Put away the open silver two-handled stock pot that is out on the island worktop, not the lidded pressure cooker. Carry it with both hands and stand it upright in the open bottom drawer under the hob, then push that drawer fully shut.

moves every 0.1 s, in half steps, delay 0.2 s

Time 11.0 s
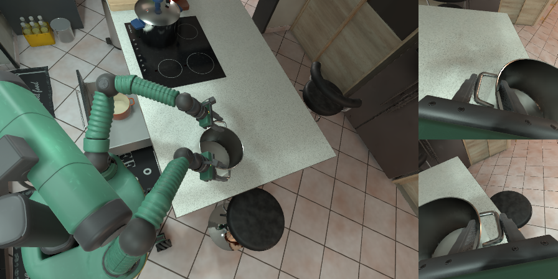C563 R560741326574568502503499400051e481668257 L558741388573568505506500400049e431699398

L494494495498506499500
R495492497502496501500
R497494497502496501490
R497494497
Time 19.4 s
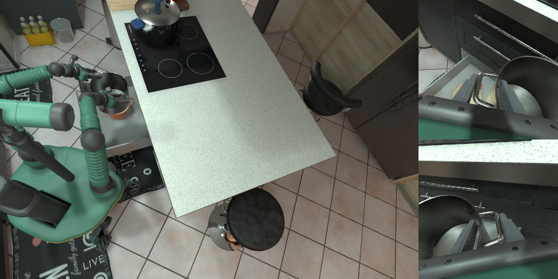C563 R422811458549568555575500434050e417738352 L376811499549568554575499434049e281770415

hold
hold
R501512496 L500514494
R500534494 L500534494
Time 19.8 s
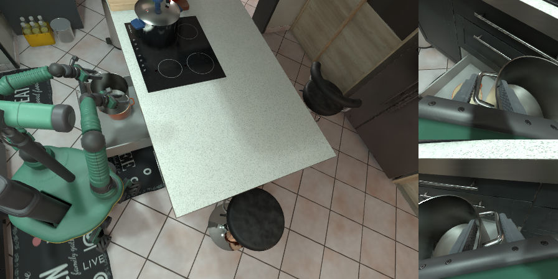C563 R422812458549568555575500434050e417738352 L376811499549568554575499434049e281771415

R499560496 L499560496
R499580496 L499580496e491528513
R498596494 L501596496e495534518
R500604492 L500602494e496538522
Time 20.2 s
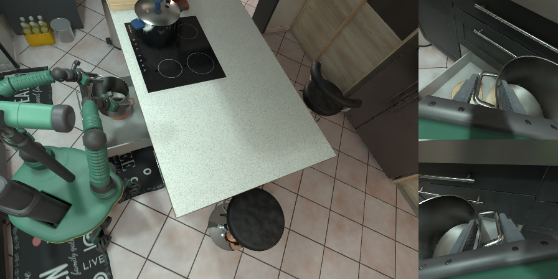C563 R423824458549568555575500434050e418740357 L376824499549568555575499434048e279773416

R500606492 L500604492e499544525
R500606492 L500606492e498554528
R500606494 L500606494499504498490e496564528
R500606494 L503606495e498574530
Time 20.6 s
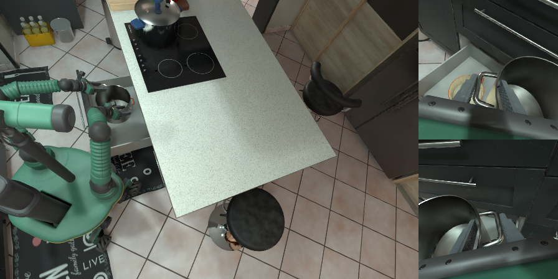C563 R423848457549568555575500434049e419748370 L377847498549568555575499434048e279782421

R507606496 L509606495e503584530
R514604498 L514604498e511590530
R523602502 L523602502
R529600506 L528600504
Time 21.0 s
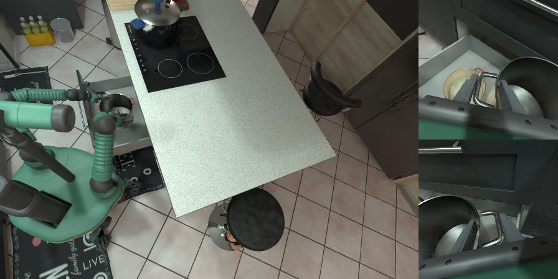C563 R424871458549568555575500434049e420761385 L378871499549568555575499433048e279800427

R534598509 L533598507
R536598508 L536596508
R537594512 L537592512
R538588516 L538586516
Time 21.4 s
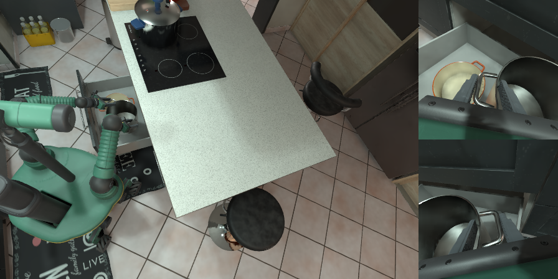C563 R431894461549568555575500434049e423778396 L385894501550568554574499433047e286819432

R540578522e505576526 L542576521
R541568528e506576521 L543568527
R540562530e513572515 L542562529
R538558529e514570511 L539558528
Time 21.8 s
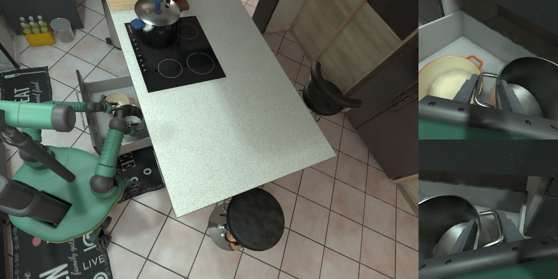C563 R440912466549568555575500434049e426794402 L394912507550568554574498433047e298832435

R530552523e509564508 L530552523
R519546515e506556505 L521544515
R510538507e501550504 L512536505
R504530499e500542500 L504528499e518514497
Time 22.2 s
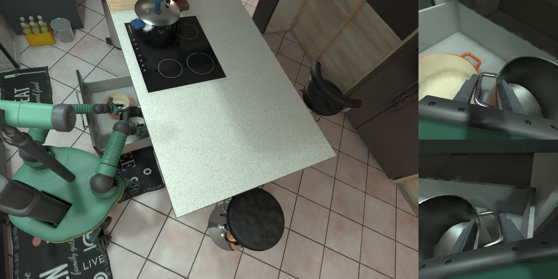C563 R446925472549568555575500434049e427808403 L400925513550568554574498433047e311839436

R499516498e498528501 L501516498e515516496
R499506498e498518501 L499506498e513510496
Re500512500 L499500496e512504497
Le507504502
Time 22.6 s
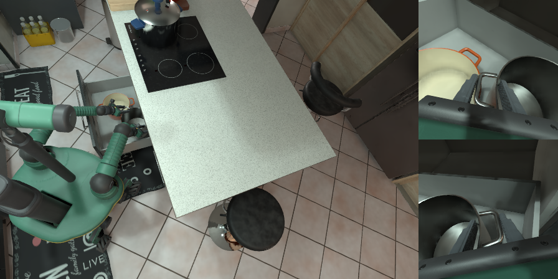C563 R447930472549567556575500434049e427813403 L401930513550568554574499433047e314843434

hold
R498496499500500500490
hold
L499500498498500501500
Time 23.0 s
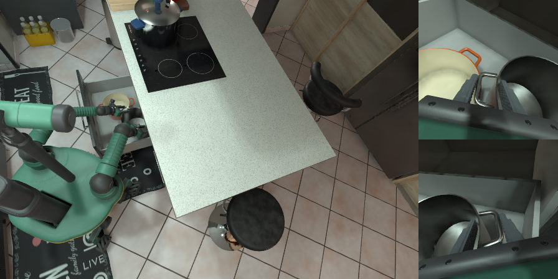C563 R447931472549568555575500434049e427813403 L401930513550568554574499433047e314844434

hold
hold
R500500500500500500522 L499502498501496502523
hold
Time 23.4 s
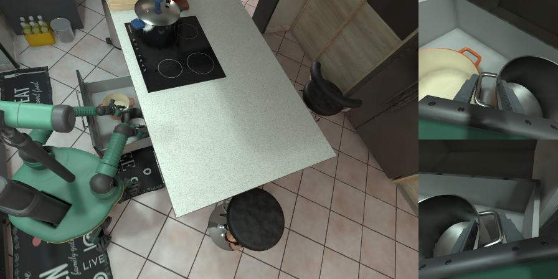C563 R447931472549568555575500434048e427814403 L401930513550568554574499432047e315843434

R498498499500500500500
hold
R499494498 L501494498
R496486495 L496484495
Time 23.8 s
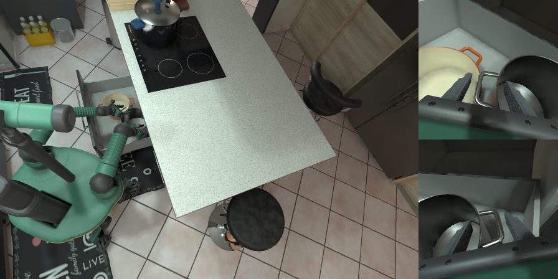C563 R447931472549568555574500433070e426814403 L401931513549568555575500434070e315844434

R493472490 L491472490
R487456485 L487456483
R484444480 L481444478
R480434473500498500500 L474434474500502500500
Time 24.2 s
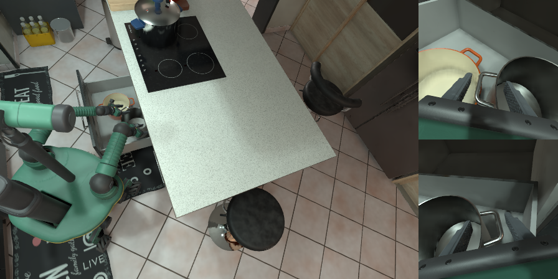C563 R445926470549568555575500433070e427808403 L399926511549568555575500434070e310842434

R475428470500496500500 L467426474499504498500
R472420467502492499500 L459422472499506498500
R468416461501488498500 L447420470500508500500
R465412458501484498500 L440418467502510499500
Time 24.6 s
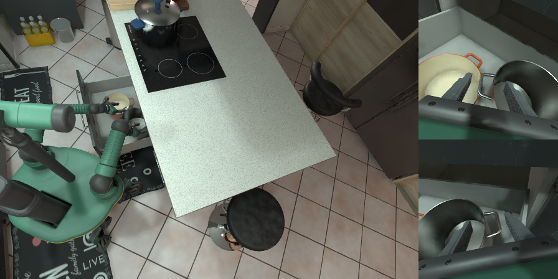C563 R439911464547567557577500436070e427793401 L392911506551567554573499432070e296833434

R464410456502482499500 L439418468501512498500
R464410454502480499500 L437418468501512498500
R462412455501480498500 L437416468502512499500
R465416458501482498500 L439420470502512499500
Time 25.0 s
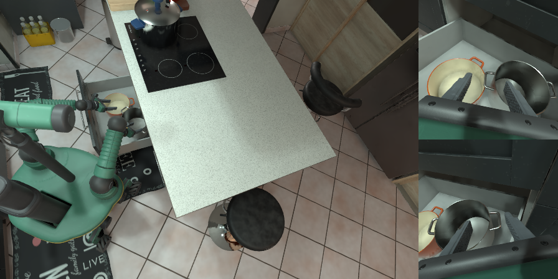C563 R431892455539566564585500447070e427774393 L379894499555566551568500427070e280816429

R468424463502484499500e483430449 L444428473499510498500
R476440469502488499500e483446457 L456444479499508498500
R483458478502492499500e490464467 L471458486500506500500
R493476490 L485478492
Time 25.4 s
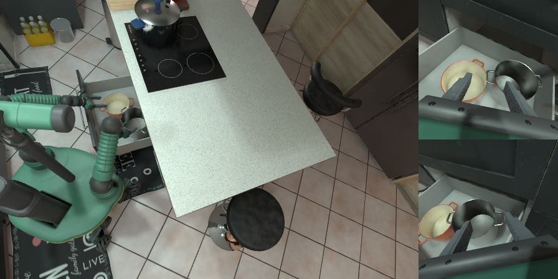C563 R425876447532565569591500458070e425759383 L367879493559565548563500422070e272795421

L497490497500502500500
hold
hold
R499498498
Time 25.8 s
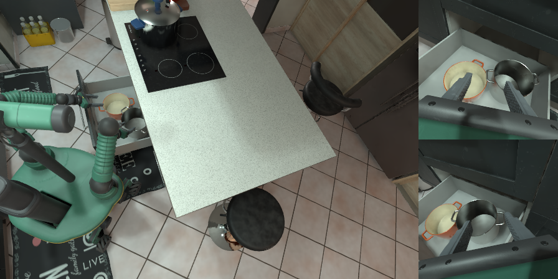C563 R424874445531564570591500459070e424756380 L365877493560565547562500421070e273789420

L501496498
hold
L502496499
hold
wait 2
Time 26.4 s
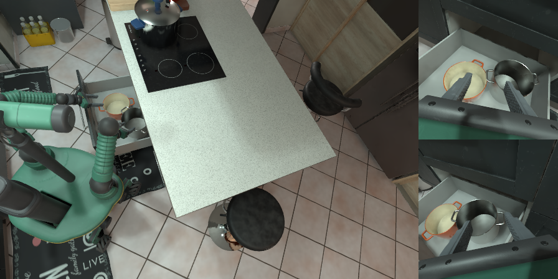C563 R423874445531564570591500459070e424757380 L365876493560565547561500421070e273789420

Le507492502
Le514482504
Le516480506
Le514482504
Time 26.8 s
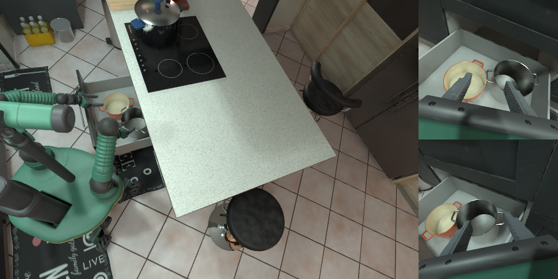C563 R423874445531564570591500459070e424757380 L365876493560565547562500421070e275788420

Le514486504
hold
Le511490503
hold
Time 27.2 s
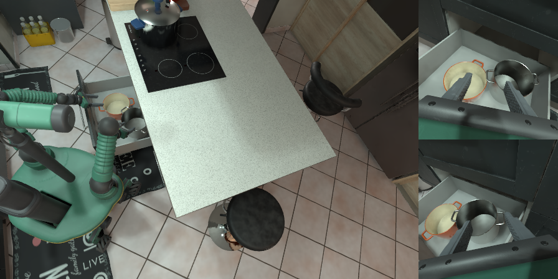C563 R424874445531564570591500459070e424757381 L365876493560565547562500421070e277785421

Le511490503
hold
Le509492502
L493498496500500500460
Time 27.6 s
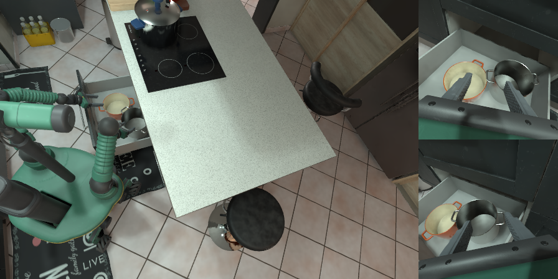C563 R424874445531564570591500459070e424757380 L365876493560565547561500421070e279782421

L480496487500504500460
L460496476500506500460
L437496464500508500460
L422494454502512499460
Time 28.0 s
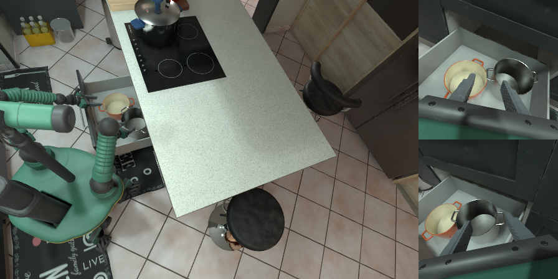C563 R424874445531564570591500459070e424757380 L361877490561565545560500420042e275782418

L412494449502514499473e414534421
L407496446499514498500e418540411
L405502446499514498500e430542410
L413510446499512498500e445544418
